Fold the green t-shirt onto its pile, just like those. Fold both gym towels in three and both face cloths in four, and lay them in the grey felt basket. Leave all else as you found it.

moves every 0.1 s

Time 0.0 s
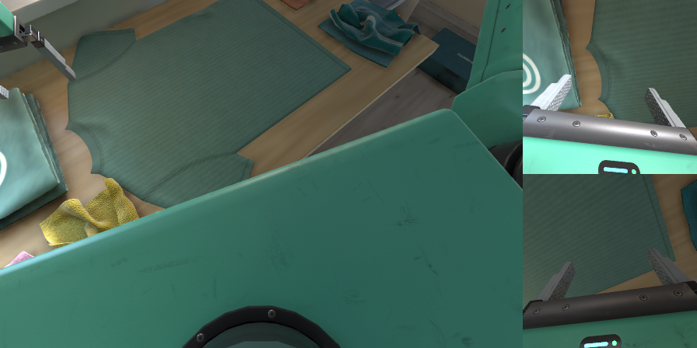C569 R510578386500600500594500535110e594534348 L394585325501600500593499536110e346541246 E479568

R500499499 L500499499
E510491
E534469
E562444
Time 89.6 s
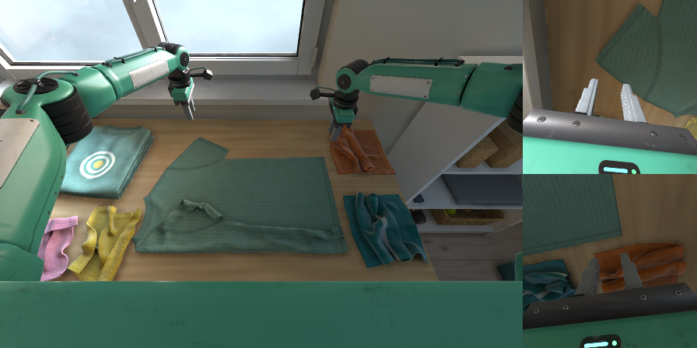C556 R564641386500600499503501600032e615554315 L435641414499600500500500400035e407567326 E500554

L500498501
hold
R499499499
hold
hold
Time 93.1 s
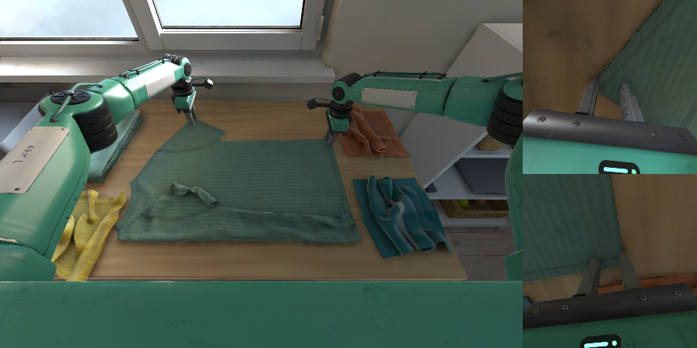C556 R564652387500600500501500600029e612560316 L433652417499600500499500400032e414573328 E500554

hold
R500500499 L499499498
R500502499 L499502497500500499500
R500505499 L499504497
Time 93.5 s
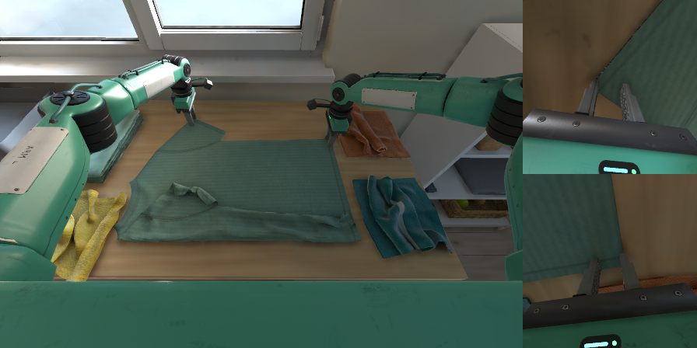C556 R564652388500600500501500600029e612560317 L432652416500600500498500400032e414574327 E500554

R500505499 L500505497
R500505499 L500504498
L500504498
hold
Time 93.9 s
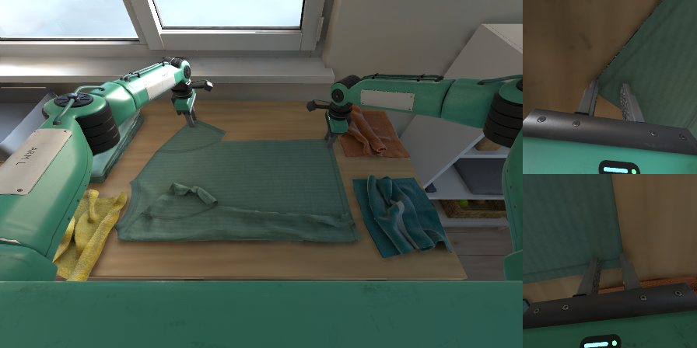C556 R564653388500600500501500600029e612561317 L432654417500600500498500400032e415575328 E500554

R500503499 L500503498500500500500
hold
hold
R500503499501500500493 L500503498500500500490
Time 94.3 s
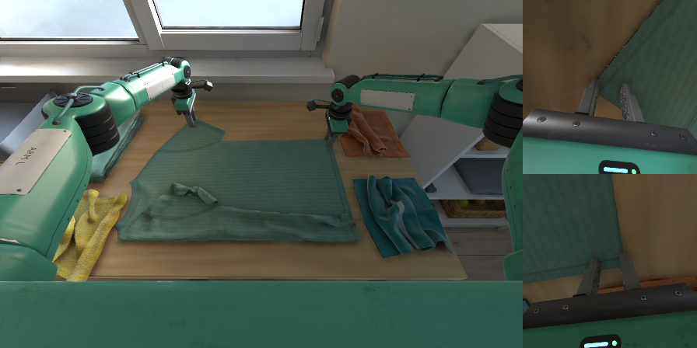C556 R564653388500600500501500600029e612561317 L432653417500600500498500400032e415575328 E500554

R500503497 L500503496500500500490
R500503496500500500490 L500503495500500500490
R500503495 L500502494500500500495
R500503495500500500491 L500502494500500500490
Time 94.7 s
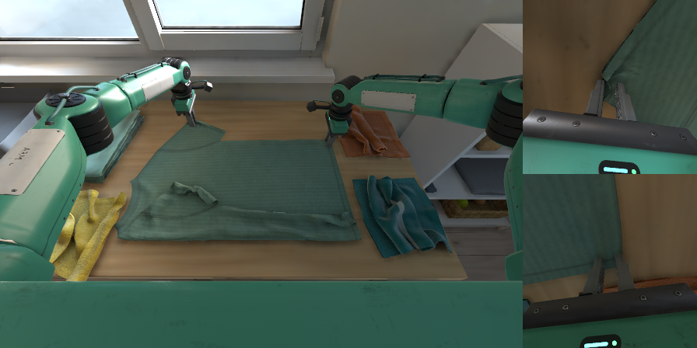C556 R564653387500600500501500600010e613561317 L433653416501600501498501400012e412574327 E500554

R500503495500500500491 L500503494
R500502495500500500495 L500503494499500500494
R500502493 L499502493499500500494
R501503494 L499502493
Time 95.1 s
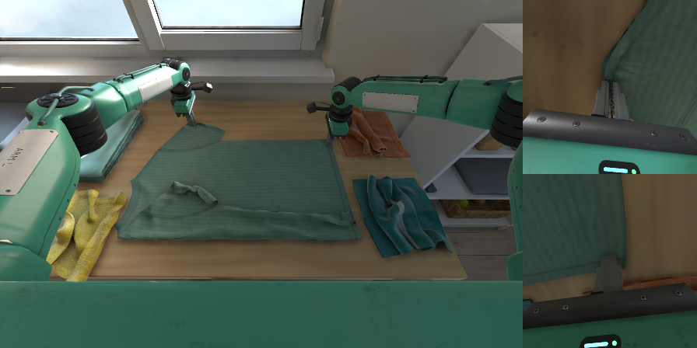C556 R563653385500600501501499600000e614560316 L433653414501600500498500400005e409574326 E500554

R501503495 L499503494
hold
L500502497500500500490
R500502498
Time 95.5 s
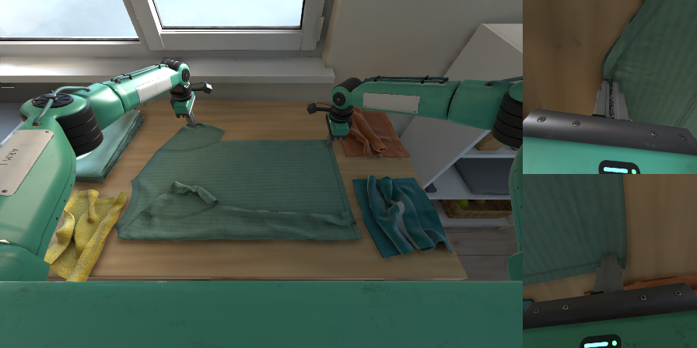C556 R563653385500600501501499600000e615560316 L433653413501600501498501400003e407574326 E500554

hold
hold
R501499498499500500507
R501496497499500500522
R501492497
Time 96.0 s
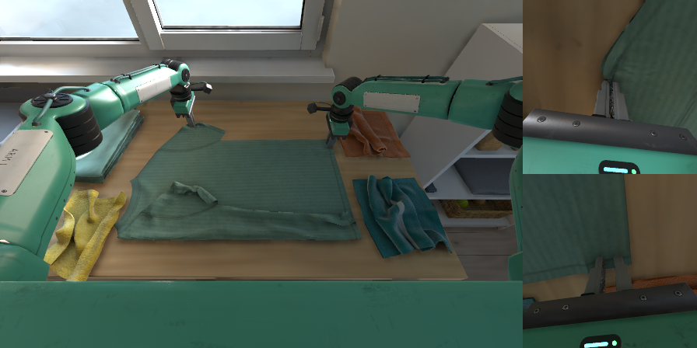C556 R564652384500600500501500600022e615560315 L433653413501600501498501400003e407574326 E500554

R500489497500499500526
R500490497
R500492496
hold
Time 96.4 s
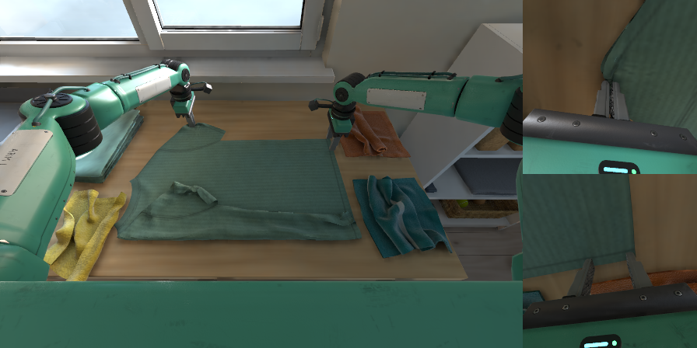C556 R564649383500600500501500600048e616558314 L433653413501600501498501400003e407574326 E500554

R500498498
hold
hold
R500500500500501500497
R499506506
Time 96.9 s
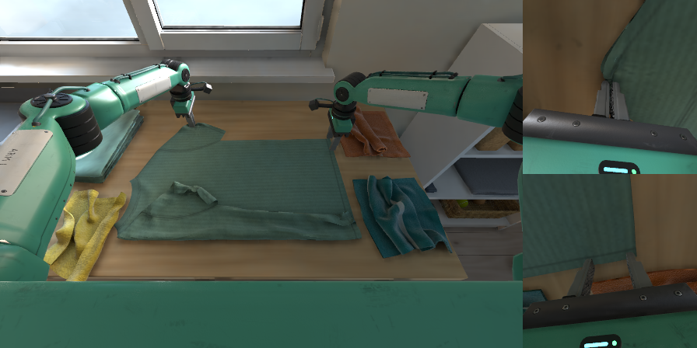C556 R564648383500600500501500600045e617558314 L433653413501600501498501400003e407574326 E500554

R498512510
R499512507
R500509502
R500508499
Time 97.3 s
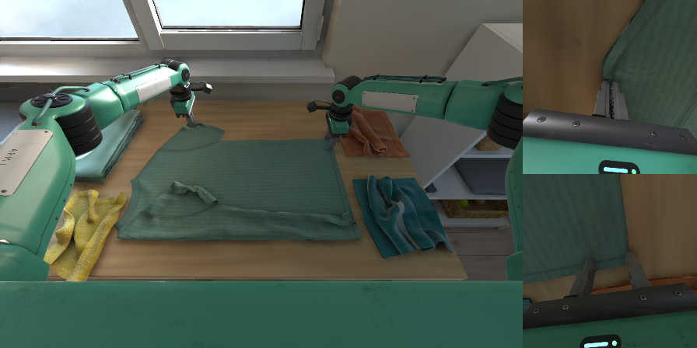C556 R564653386500600500501500600045e614561316 L433653413501600501498501400003e407574326 E500554

R500509499
R500507499
R500506499
R500505499
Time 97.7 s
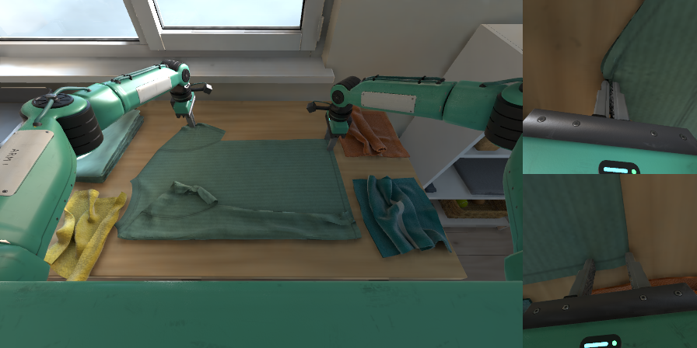C556 R564653387500600500501500600045e613562317 L433653413501600501498501400003e407574326 E500554

R500504498
hold
R500503499500500500492
R500503498
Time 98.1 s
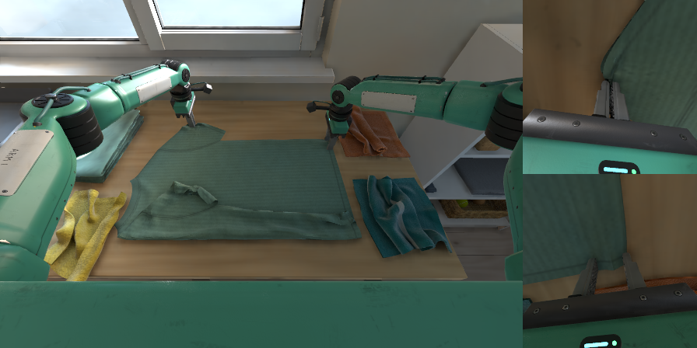C556 R564653387500600500501500600037e613562317 L433653413501600501498501400003e407574326 E500554

R500503497500500500494
R500503496
R500503496500500500493
R500504496
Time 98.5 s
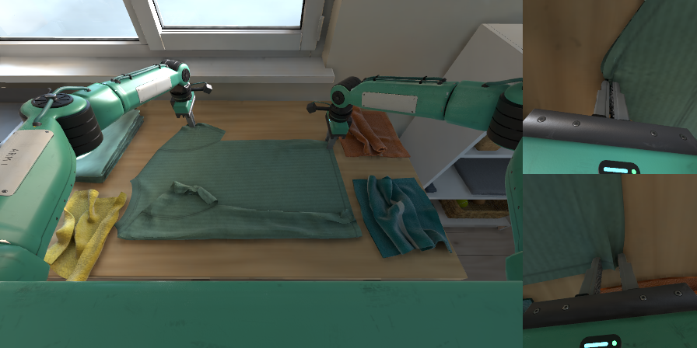C556 R563653386500600500501500600025e614562316 L433653413501600501498501400003e407574326 E500554

R501504496500500500494
R501503495
R501504496500501500493
R500504496
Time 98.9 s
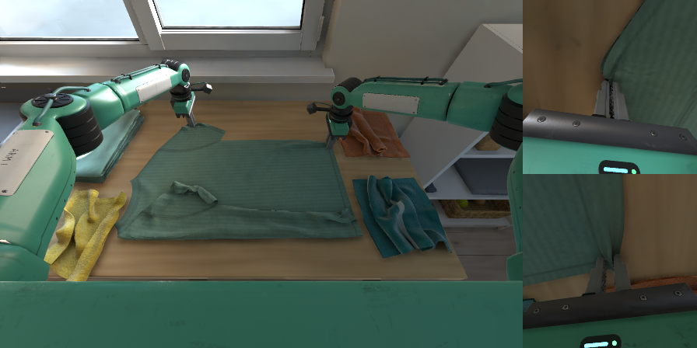C556 R564653385500600500502500600012e615561316 L433653413501600501498501400003e407574326 E500554

R500504496500500500494
R501504495500499500494
R501503495
hold
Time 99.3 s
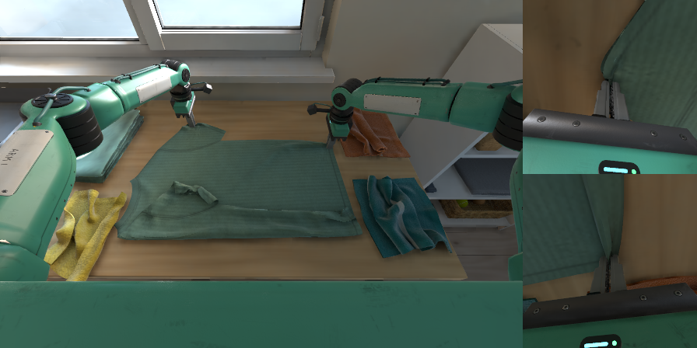C556 R563653383500600500501500600004e616561315 L433653413501600500498501400003e407574326 E500554

R500504497
hold
hold
R501504498
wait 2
L500501498
R501503497 L499498497
R501501497501500500500 L499494496501500500500
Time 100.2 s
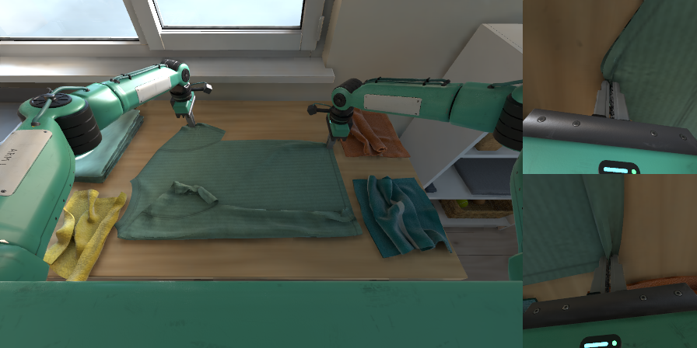C556 R564653383500600500501500600004e616561315 L433653413501600501498501400003e406573326 E500554

R500499496502500500500 L500488495502500500500
R500496495503501500500 L500482492503500500500
R501494495503501500500 L500479489504500500500
R501491494504500500500 L500476486504500500500
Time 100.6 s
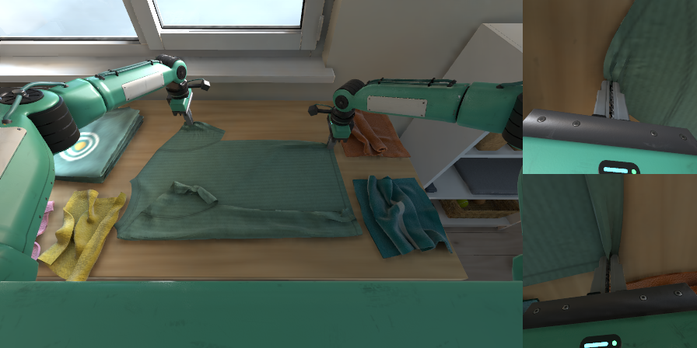C556 R564652382500600504502496600004e618560313 L433647409500600505498505400003e397569323 E500554

R500489494505499499500 L500473484504500500500
R500489493506500500500 L499471479505500500500e472481486
R500489491506500500500 L499468476506500500500
R501488490506500500500 L500469472506500500500
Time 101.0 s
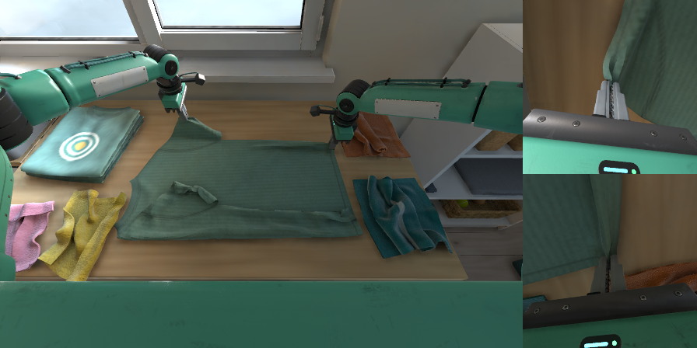C556 R564647379500599512502488599004e623557309 L432634401500599513498513401003e383560316 E500554

R500488490506500500500 L500471469506500500500
R500490488506500500500 L499475467506500500500
R500491487506500500500 L499477466506500500500
R501492487507500500500 L500481464506500500500e477489478
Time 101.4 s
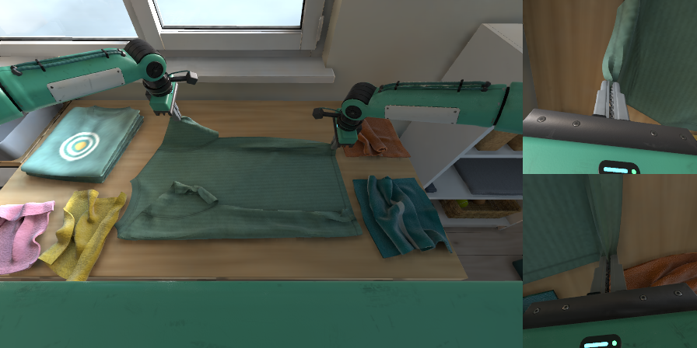C556 R564643374500598522502478598004e629554305 L432623387500597523498523403003e370555306 E500554

R500494487507500500500e508495493 L500484463506500500500
R501495487506500500500 L500488462505500500500e478496477
R500494487506500500500 L500491461506500499500e479502476
R500499486506500500500 L499498461506500500500
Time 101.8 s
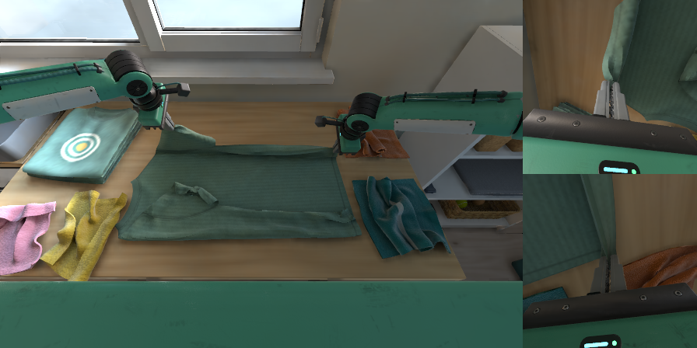C556 R564641368500595531502469595004e633553301 L432618371501595532499532405003e360553295 E500554

R500498487506500500500 L500499462506500500500
R501499487506500500500 L500503462506500500500
R501502487506500500500 L500508462506500500500
R501503487507500500500 L500512464506500500500
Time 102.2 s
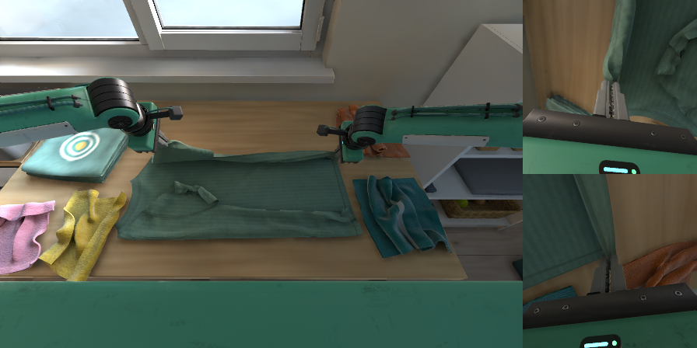C556 R564641363500592540502460592004e637554297 L432619354501591541499541409003e352555285 E500554

R500504488507500500500 L500516466506500500500
R501505489506500500500 L500519467506500500500
R501506489506500500500 L500521469506500500500e493509486
R500507490506500500500 L500524472506500500500
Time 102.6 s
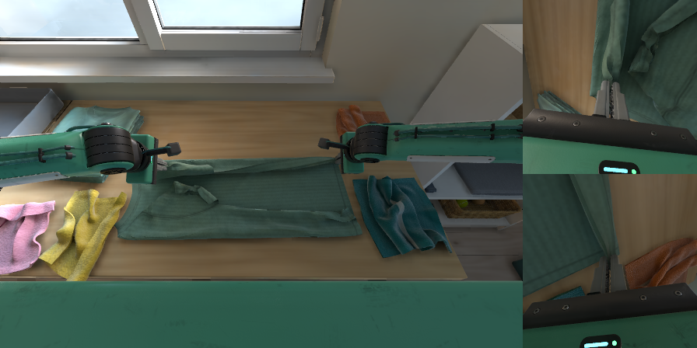C556 R564643358500587549501451587004e640558294 L432627339501587550499550413003e348560277 E500554

R500508491506500500500 L501526475506500500500
R500508492506500500500 L500526479505500500500
R501507494505500500500 L500523483505500500500
R500506495504500500500 L500521487505500500500
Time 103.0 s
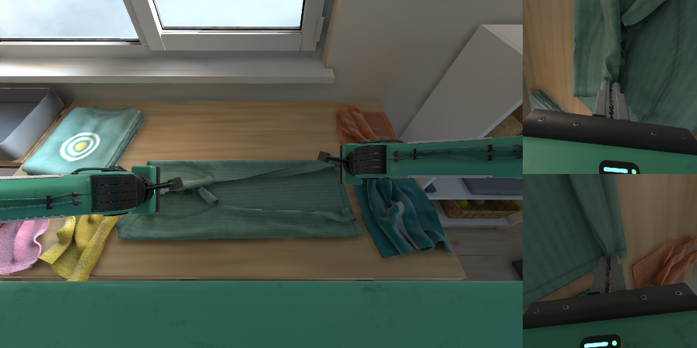C556 R564647355500583556501444583004e641562292 L432639330501582557499557418003e346566273 E500554

R500505496504500500500e499504501 L500518490504500500500
R500504497503500500500 L500515492503500500500e500508500
R500503498502500500500 L500511494502500500500e502505502
R500502498502500500500 L501507497
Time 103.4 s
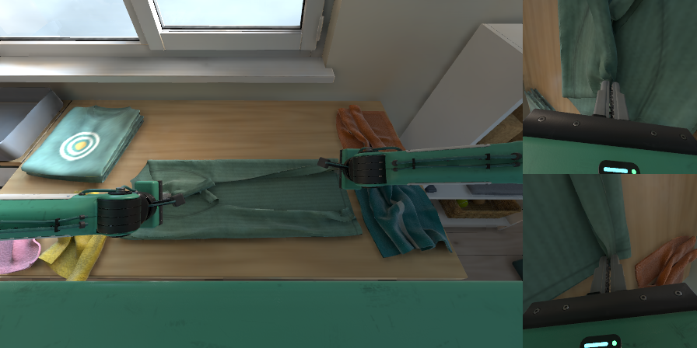C556 R564648354500580560501440580004e641563292 L432645327501580560499560420003e347570273 E500554

R501501498 L500504498501499500500
hold
R500499499 L500500499
hold
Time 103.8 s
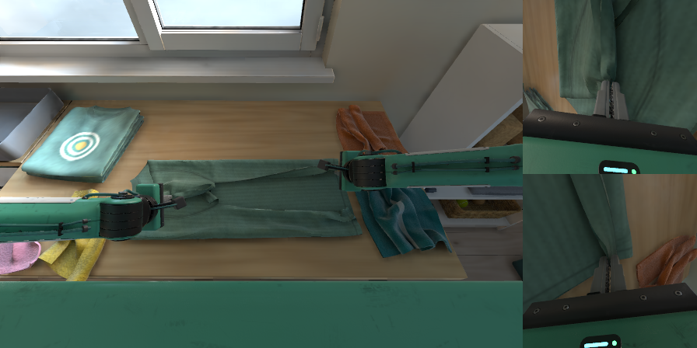C556 R564649354500579561501439579004e641564292 L432647326500579561499561421003e347571273 E500554

hold
L500499499
hold
hold
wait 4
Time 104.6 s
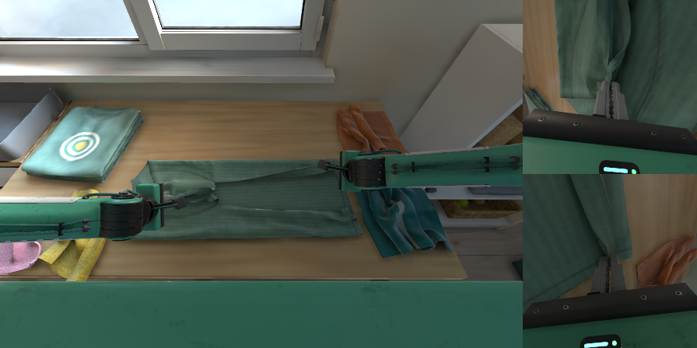C556 R564649354501579561501439579004e641564292 L432647326500579561499561421003e347571273 E500554

R500499498501500499500 L500500495498501500500
R500499497501500499508 L501500492495501500510
R500498497500500500500 L501500491494500500509
R500498498498500500515 L500500492494500500513
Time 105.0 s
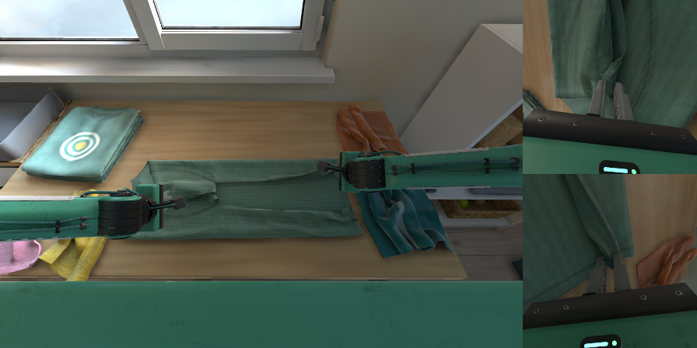C556 R564649353501579561501439579012e641564292 L432647324501583556499556417012e347570273 E500554

R500498498497500500500 L500499493494500500500
R500497497496500500510 L500498495495500500511
R500498496493500500500 L500499495494500500500
R500498495492500500500 L500499495492500500500
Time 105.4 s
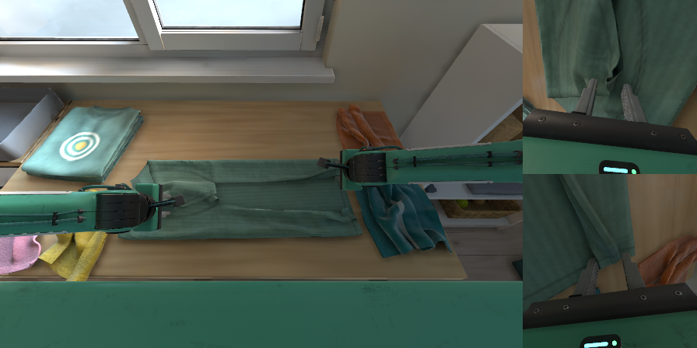C556 R564648352501583555501445583036e641562292 L432647322501588548499548412037e346568273 E500554

R500498497494500500500 L500499497494501500500
R500500498497500500500 L500500498497500500500
R500500498497500500500 L500501497497500500500
R500501498495500500500 L500501497495500500500
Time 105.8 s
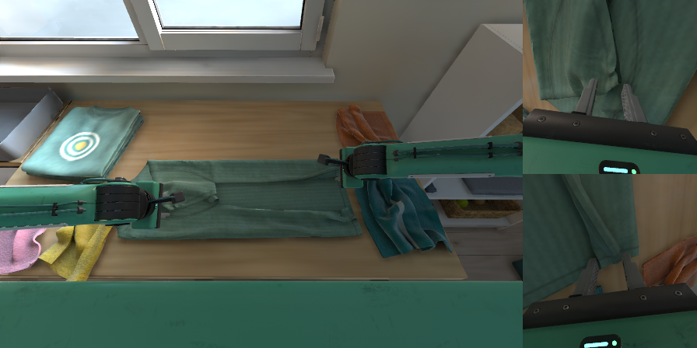C556 R563648351501587549501451587036e641560293 L432647321501591542498542409037e347567274 E500554

R500501498492500500500 L500501496493500500500
R500502496490500500500 L500501495492500500500
R500502493489500500500 L500501492491500500500
R500502491488500500500 L500501489489500500500
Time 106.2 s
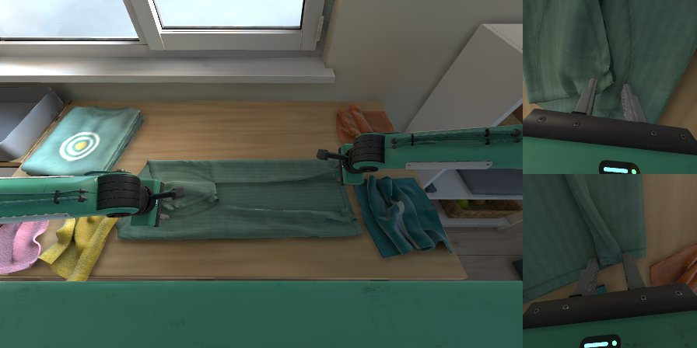C556 R563649350501592538501462592036e639558295 L432648319501595532499532405037e347566275 E500554

R500502490487500500500 L500501487488500500500e503494507
R500502488487500500500e494493507 L500500486488500500500e501495505
R500502485487500500500 L501500481488500501500e501497505
R500501481488500500500 L500500478489500501500e501496504
